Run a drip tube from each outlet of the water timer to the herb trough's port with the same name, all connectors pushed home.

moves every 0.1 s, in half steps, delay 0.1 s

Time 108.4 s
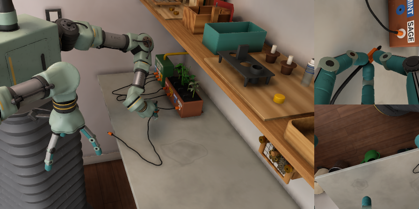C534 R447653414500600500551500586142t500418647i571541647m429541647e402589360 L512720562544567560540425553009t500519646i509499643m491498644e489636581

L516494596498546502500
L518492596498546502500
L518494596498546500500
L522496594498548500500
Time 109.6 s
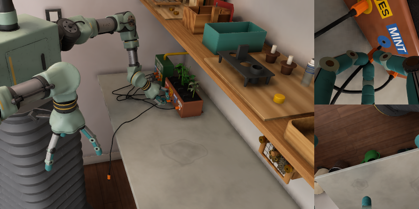C534 R447653414500600500551500586142t500418647i571541647m429541647e402589359 L528728601569569522566428521009t500519646i509499643m491498644e468621606

hold
hold
hold
hold
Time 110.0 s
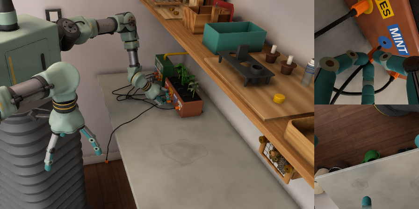C534 R447653414500600500551500586142t500418647i571541647m429541647e402589359 L527728601569569522566427521009t500519646i509499643m491498644e468621606

L498496498
L498496496
hold
hold
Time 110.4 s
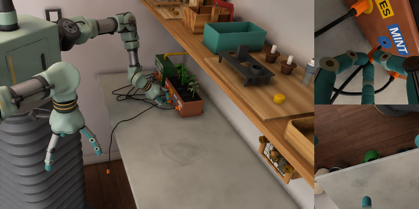C534 R447653414500600500551500586142t500418647i571541647m429541647e402589359 L528728601569569522566428521009t500519646i509499643m491498644e468621606

hold
hold
hold
hold
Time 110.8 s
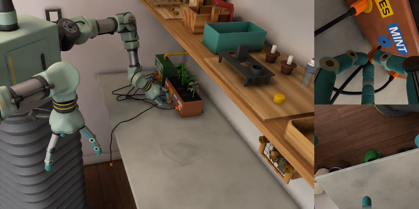C534 R447653414500600500551500586142t500418647i571541647m429541647e402589359 L528728601569569522566427521009t500519646i509499643m491498644e468621606

hold
L504496502
L512496505
L517496507
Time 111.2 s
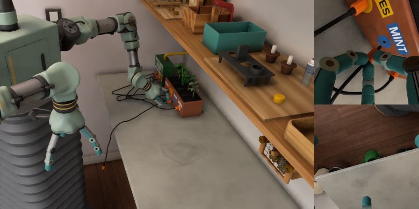C534 R447653414500600500551500586142t500418647i571541647m429541647e402589359 L528728601569569522566428521009t500519646i509499643m491498644e468621606

L517496507
L512498505
hold
hold
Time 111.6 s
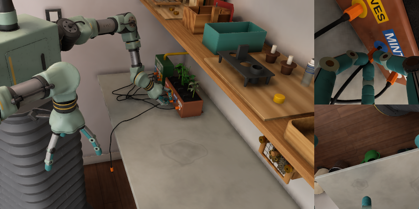C534 R447653414500600500551500586142t500418647i571541647m429541647e402589359 L531728602569569522566428521009t500519646i509499643m491498644e469622605

L500496500500500500500
hold
hold
hold
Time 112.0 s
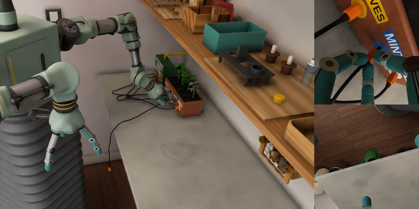C534 R447653414500600500551500586142t500418647i571541647m429541647e402589359 L531728602569569522566428521009t500519646i509499643m491497644e469622605

hold
hold
hold
hold
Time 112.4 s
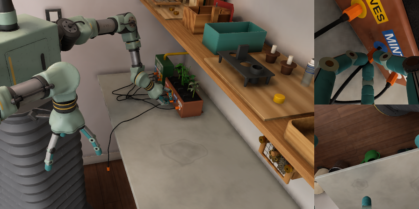C534 R447653414500600500551500586142t500418647i571541647m429541647e402589360 L531728602569569522566428521009t500519646i509498643m491497644e469622605

hold
hold
L504492498
L510488497
